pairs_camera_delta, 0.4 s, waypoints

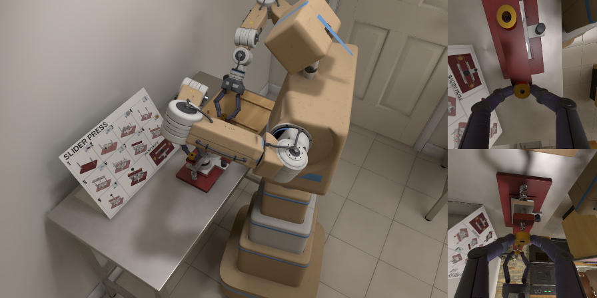R 1 -133 1472, -30 93 21, 89 35 -30, 24, tips 0 -20 145, 0 20 146. L -115 22 1358, -1 65 76, 77 50 -41, 23, tips 0 20 146, 0 -20 146. Base. Camera 1200, 0 -65 -76

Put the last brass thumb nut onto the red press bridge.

R: position x=+0 y=+7 z=+9 grip=-14 thumb thumb_x=+0 thumb_y=+14 thumb_z=-5 index index_x=+0 index_y=-21 index_z=-8 | L: position x=+0 y=+0 z=+0 rotation rx=+0.1 ry=+0.0 rz=+0.0 grip=-15 thumb thumb_x=+0 thumb_y=-15 thumb_z=-6 index index_x=+0 index_y=+23 index_z=-10 | base forward=+0 left=+0 turn_left=+0.0
